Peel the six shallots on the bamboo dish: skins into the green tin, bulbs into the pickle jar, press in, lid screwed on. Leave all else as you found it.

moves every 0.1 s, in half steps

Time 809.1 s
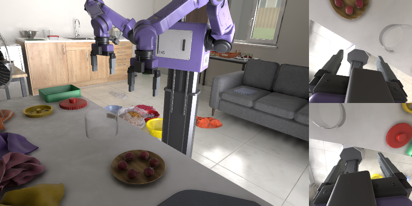C520 R440557507500600500410500543094e413477582 L492563449500600500410500543094e555466485

hold
B500500502
B501500507
B503500515
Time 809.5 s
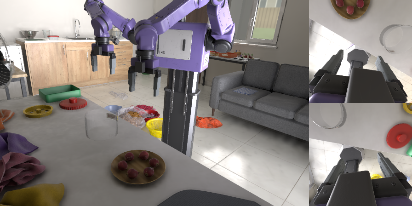C520 R441557506500600500409500542094e413477581 L493562448500600500409500542094e555466485

B504500524
R502500496 L502502496 B505500531
B507500538
L503500499 B508500545
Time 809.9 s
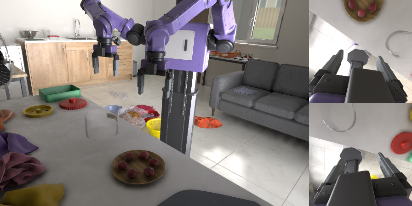C520 R447557494500600500406500533094e412477569 L504563442500600500406500533094e561466485

R501500498 B509500552
L503500499 B510501558
B511501564
B512501569
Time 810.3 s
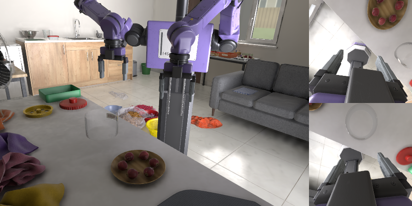C520 R460557475500600500401500516094e413477544 L525563434500600500401500517094e574466486

B513501573
R503500500 B514501577
B514501580
L503500500 B514501583
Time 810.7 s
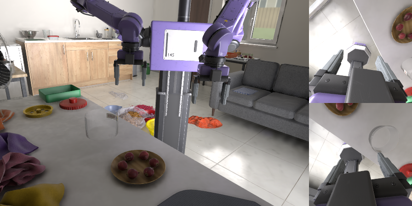C520 R481557455500600500400500494094e420477512 L554563429500600500400500494094e590466491

B515501586
B515501588
B516501589
B515501589
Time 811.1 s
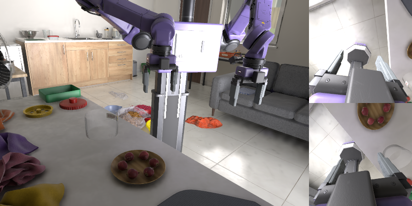C520 R511557438500600500405500469094e437477478 L588563431500600500405500469094e607466500

B515501588
B515501587
R500498502 B515501585
B515501582
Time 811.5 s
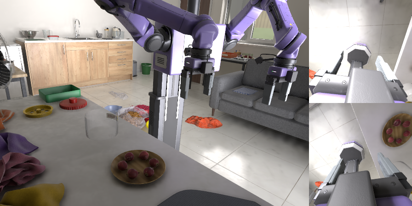C520 R542557429500600500415500447094e461477450 L619563442500600500415500447094e620466513

B514501579
B513501575
B512501570
B511501564
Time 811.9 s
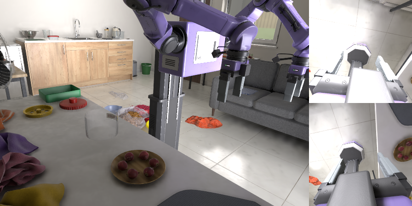C520 R571557428500600500428500430094e487477431 L643563457500600500428500430094e629466527

L498498500 B510501559
R498500500 B509501553
B509501547
L498500500 B507501540
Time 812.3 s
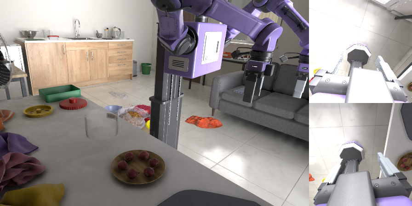C520 R590557431500600500440500420094e509477421 L657563470500600500440500420094e634466538

B506501533
B504501525
R496498501 B503501517
L497500497 B502501509
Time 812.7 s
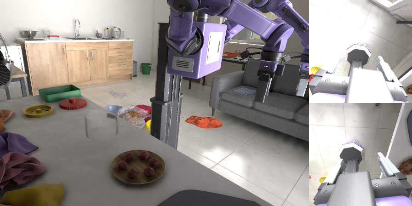C520 R599557433500600500445500416094e520477417 L663563476500600500445500416094e635466543

B501501502
R498500499 B501501495
B501501488
L499498502 B503500480
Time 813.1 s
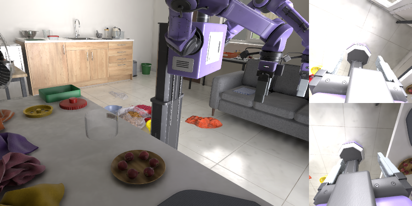C520 R597557432500600500444500417094e519477417 L662563474500600500444500417094e636466542

B504500473
R499500497 L501500498 B505500466
L499500498 B505500459
L499500498 B506500453
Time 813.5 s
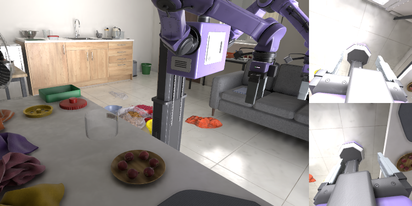C520 R588557426500600500436500423094e509477419 L657563461500600500436500424094e637466533

B507500447
R498500500 B508500442
R498500500 B509500436
B510500431
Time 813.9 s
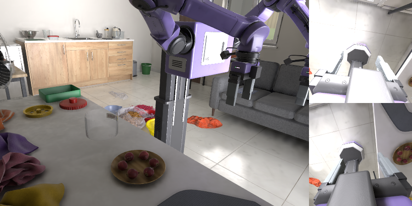C520 R570557419500600500424500435094e493477425 L644563442500600500424500435094e637466517

L498500500 B511500426
B511500422
B511500418
B512500414
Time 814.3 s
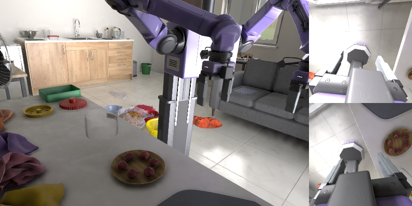C520 R547557414500600500411500454094e473478436 L624563420500600500411500454094e633466496

L498498500 B513499412
B513499409
B513499408
R498500501 B513499408
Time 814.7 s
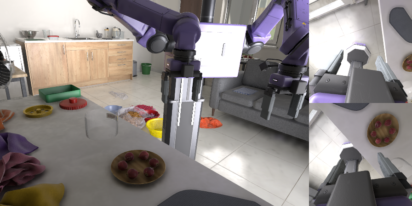C520 R519557415500600500403500477094e453478455 L595563402500600500403500477094e624466473

B513499408
B513499407
L500500500 B513499408
B512499410
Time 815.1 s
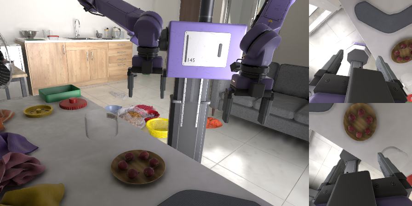C520 R492557423500600500400500503094e439478479 L563563391500600500400500503094e608466452

B512499413
B512499416
B512499419
B511499422
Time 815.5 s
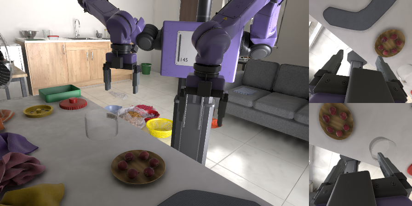C520 R470557437500600500403500526094e431478503 L531563389500600500403500526094e589466437

B510499427
L502500501 B510500432
B509500437
B508500442
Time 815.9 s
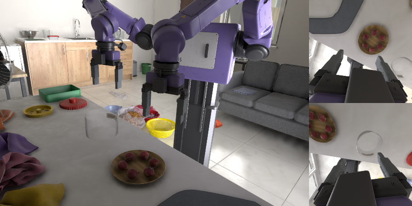C520 R455557451500600500410500544094e429478524 L506563392500600500410500544094e571466429

R503500499 L503500499 B507500448
B507500456
B506500462
B505500468
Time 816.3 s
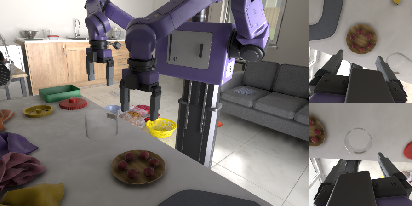C520 R447557461500600500416500555094e430478539 L490563397500600500416500555094e559466425

R501498498 L503500499 B504500475
B503500483
R503498497 L503498499 B501500490
R503500497
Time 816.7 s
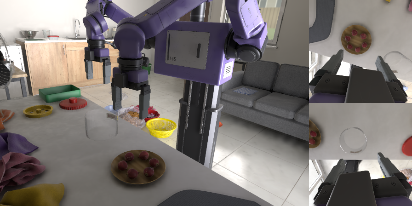C520 R444557465500600500419500558094e431477545 L484563399500600500419500559094e553466424

R502500499
L502500499
hold
hold
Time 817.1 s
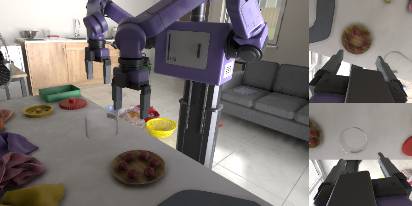C520 R444557465500600500419500558094e432477544 L485563399500600500419500558094e553466424

hold
hold
R516486482500498500460 L518488470
R531478459499496498460 L534474437
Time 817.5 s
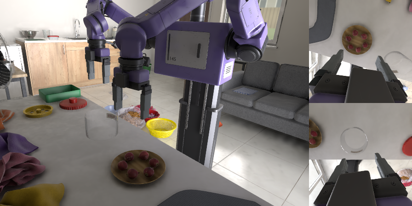C520 R445556464500600500418500558065e432477544 L486562397500600500419500558094e554466424

R553496429499492498460 L553458397
R574526403499488496485e512480380 L565450376
R584552390499486496500e513494355 L572446361
R590564383497484495500e517510348 L575446360
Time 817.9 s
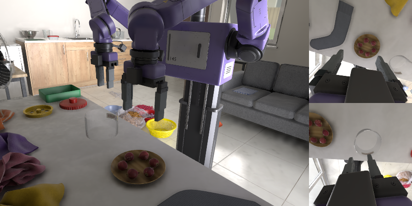C520 R457560449502600500415501553039e434472527 L496554377500600500419500558094e562466417

R590568383496486493500e525520351 L575446360
R590568383496486493500e533532358 L573446365
R590566383495486494500e540542364 L566450380
R590566383495484494500e546552370 L554460399
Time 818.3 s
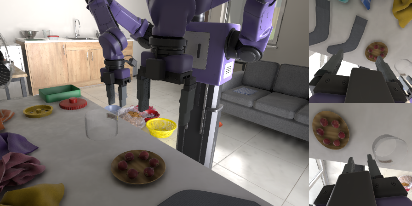C520 R471571430505600499411505545039e439476502 L508545355500600500419499558094e569469409

R590566383495484494500e553560376 L535474435
R590568383494486494500e559570384
R588568385494486494500e566578393
R588566385494486494500e575586400 L500498500
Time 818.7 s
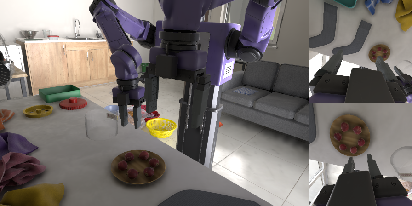C520 R486582411508600498408508538039e449487482 L511543349500600500419500558094e570472407

R588568385495486494500e583596408
R584570390495486496500e588602418
R566576414495490496500
R545576443
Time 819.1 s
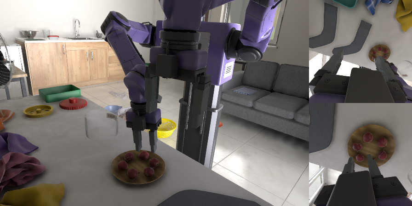C520 R499593394511599498405511531039e463503468 L511543349500600500419500558094e570472407

R521556471496496499500
R508530488
hold
hold
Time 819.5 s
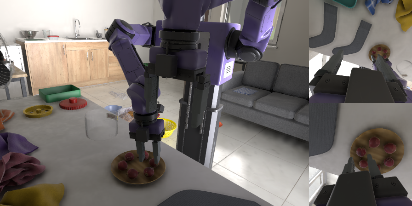C520 R501599392512599497405512529039e467510465 L511543349500600500419500558094e570472407

hold
R499520498500508500500
R501542498500514500500
R503558497500520500500
R503556497499518502500
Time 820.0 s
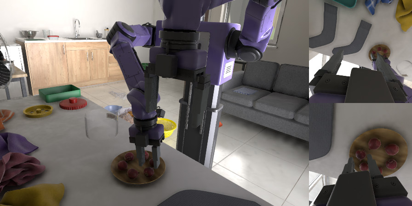C520 R501604391511599496407512535039e469513464 L511543349500600500419500558094e570472407

R502540499499514502500
hold
R500506500
hold
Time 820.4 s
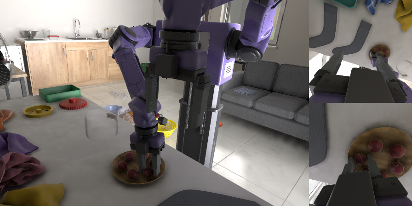C520 R501609391510599495409511540039e471516464 L511543349500600500419500558094e570472407

hold
hold
R500500500500500500497
hold
R500498500500500500497
